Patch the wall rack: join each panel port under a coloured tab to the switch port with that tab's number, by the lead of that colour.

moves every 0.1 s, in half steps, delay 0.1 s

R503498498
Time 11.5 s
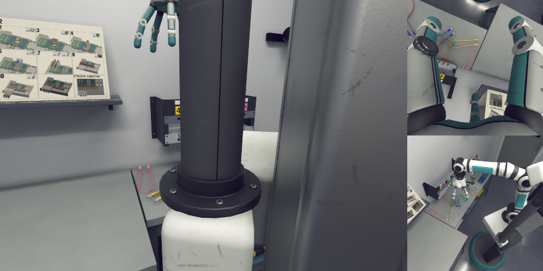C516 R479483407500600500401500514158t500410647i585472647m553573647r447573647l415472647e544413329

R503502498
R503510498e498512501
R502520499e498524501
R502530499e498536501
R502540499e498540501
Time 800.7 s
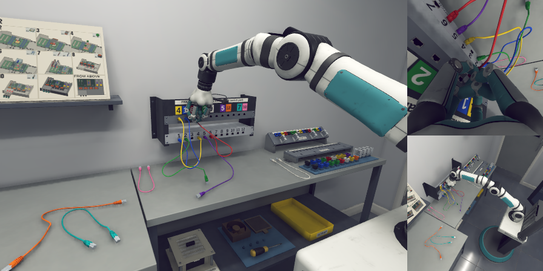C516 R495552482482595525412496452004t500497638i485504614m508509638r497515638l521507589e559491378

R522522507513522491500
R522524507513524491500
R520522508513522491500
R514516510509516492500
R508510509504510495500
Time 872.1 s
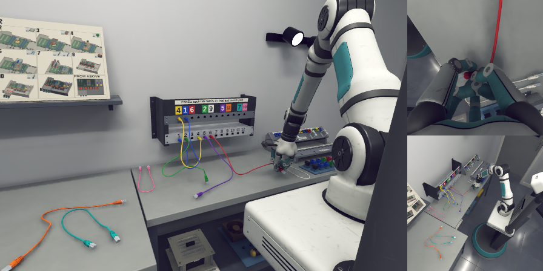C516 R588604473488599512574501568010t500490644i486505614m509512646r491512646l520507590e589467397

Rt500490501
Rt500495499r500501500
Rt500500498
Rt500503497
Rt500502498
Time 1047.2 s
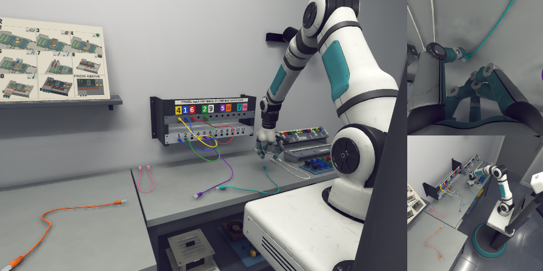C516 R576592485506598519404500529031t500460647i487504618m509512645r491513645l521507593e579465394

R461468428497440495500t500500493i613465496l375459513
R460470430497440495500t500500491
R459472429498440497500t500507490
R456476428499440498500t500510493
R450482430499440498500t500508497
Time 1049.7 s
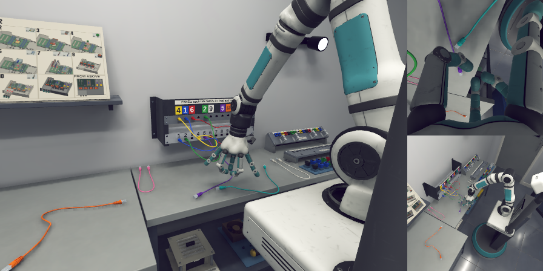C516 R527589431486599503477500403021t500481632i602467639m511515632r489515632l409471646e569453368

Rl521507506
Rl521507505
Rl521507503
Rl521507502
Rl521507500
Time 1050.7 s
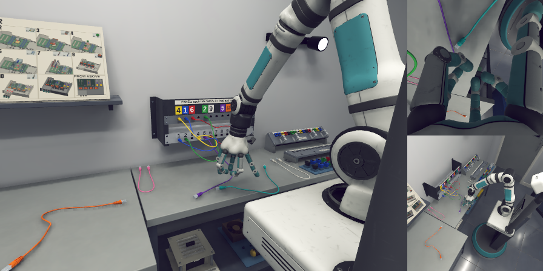C516 R527589431486599503477500403021t500481632i602467639m511515632r489515632l467490655e569453368

Rl519506491
Rl518506490
Rl517506489
Ri501500499l516505488
Ri501500500l515505487
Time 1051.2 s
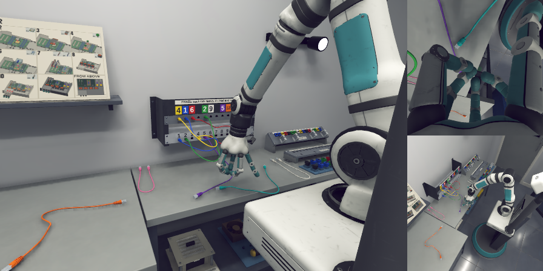C516 R527589431486599503477500403021t500481632i602467639m511515632r489515632l498499641e569453368

Ri487504508l514505486
Ri481506510l511504488
Ri481506510l508503489
Ri480506508l504502492
Ri479507506l502501493
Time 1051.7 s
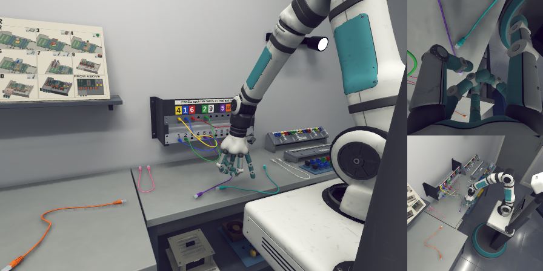C516 R527589431486599503477500403022t500481632i585473648m511516633r489515632l517505623e569453368

Ri479507505l502501494
Ri479507503l501501493
Ri479507502l501501493
Ri479507500l501500493
Ri479507499l501500493
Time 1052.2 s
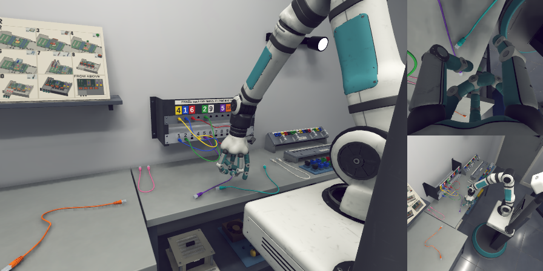C516 R527589431486599503477500403022t500481632i555482656m511516633r489515632l520507612e569453368

Ri479507497l500500493
R499506498500498500500i480507496l500500493
R489520498500494500500i480506494l500500493
R481532496500490500500i481506493l500500493
R479534495500488500500i481506491l499500494
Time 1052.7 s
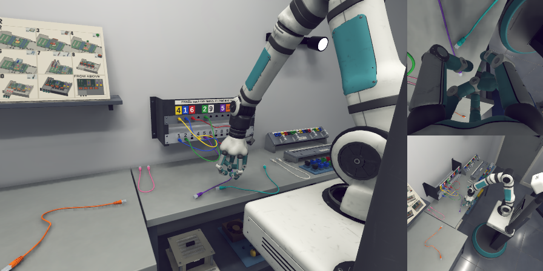C516 R526591431486599503479500402022t500481632i524492652m511516633r489515632l521507601e568454370

R485526496500490500500i482506490l499500494
R493510497i483506489
Ri484505488
Ri485505487
Ri487504487
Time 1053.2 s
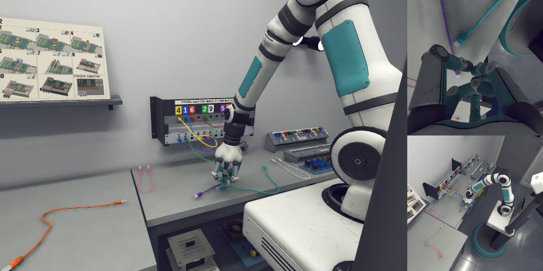C516 R522597430486599502485500401022t500481632i498501637m511516633r489515633l520507594e564456374

Ri491503489
Ri494502491
Ri496502492
Ri497502492
Ri497502492
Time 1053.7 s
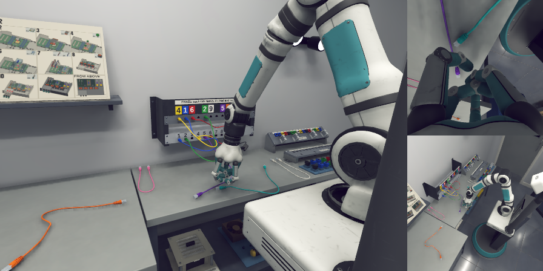C516 R522597430486599502485500401022t500481632i486504624m511516633r489516633l520507593e564456374

Ri496501492
Ri496501491l500499501
Ri496501491
Ri496501491
Ri496501490
R503506508i496501490
R507518524
R510526539500498500500
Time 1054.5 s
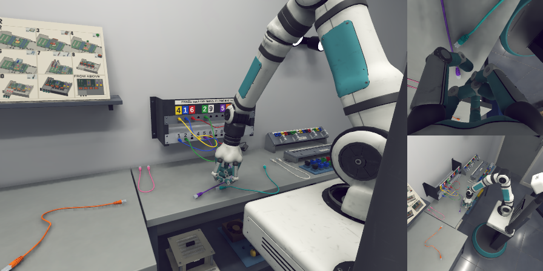C516 R522598432486599502485500401022t500481632i486505615m511516633r489516633l521507590e564456375

R510528544
R509528538
R506526530501498502500
R502526521
R500526510
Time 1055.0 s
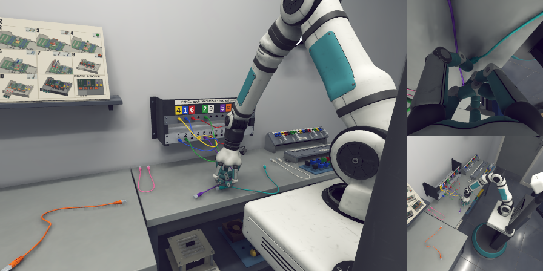C516 R523606442486599502487500401022t500481632i486505615m511516633r489516633l521507590e561462385

R498522504
R499518498
R501512497
R502510499
R503510501
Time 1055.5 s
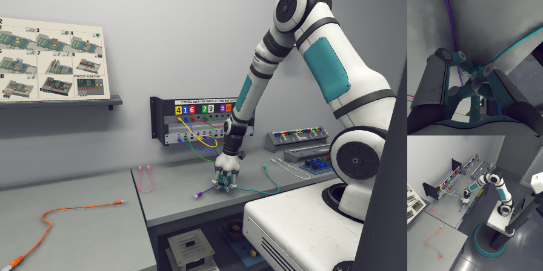C516 R523611442486599502487500401022t500481632i486505615m511516633r489516633l521507590e559465389

R502510499
R502506499
hold
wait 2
Rt500511507m495493501r505493501
Rt500516501
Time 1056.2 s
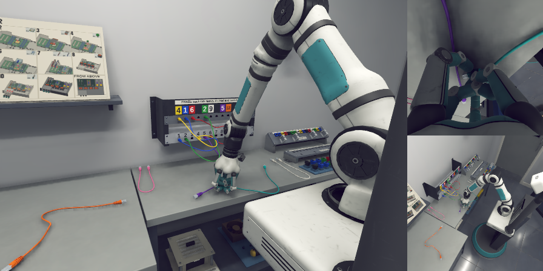C516 R523613443486599502487500401022t500481632i486505615m511516633r489516633l521507590e558467391

Rt500521491m495493501r505493501
Rt500525481m494492498r504492499
Rt500524480m495491498r503490498
Rt500524480r502487497
Rt500523479m497487495r501486496
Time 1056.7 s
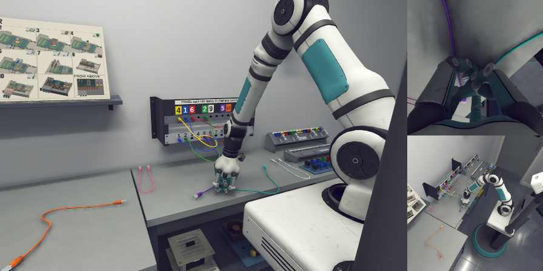C516 R523613443486599502487500401008t500496636i486505615m506512637r492517639l521507590e558467391

Rt500523479
Rt500523479r502484494
hold
hold
hold
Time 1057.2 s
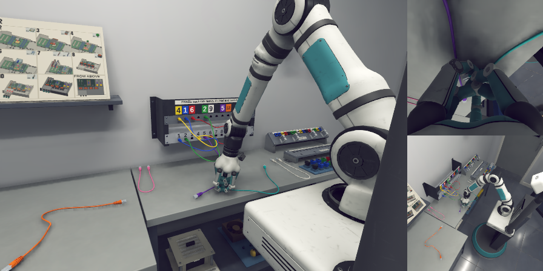C516 R523612443486599502487500401008t500498638i486505615m506513639r491518641l521507590e558466391

hold
hold
hold
R502502496t500519481r502488495
R501498494t500518482r502489496
